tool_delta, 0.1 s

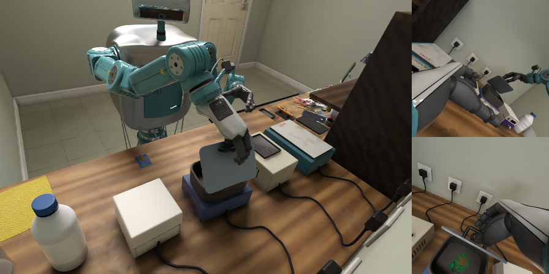R 110 331 388, 33 94 11, 47 -7 -88, 18, tips 15 30 125, 21 63 126, 4 63 125. L 146 384 724, -60 -1 -80, -80 4 59, 96, tips 15 12 123, 21 -106 124, 4 -106 125. Camera 1433, 7 61 79, 99 -12 0

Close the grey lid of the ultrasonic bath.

R499500502500500500490t500504500i500494500m500495500 L500500500
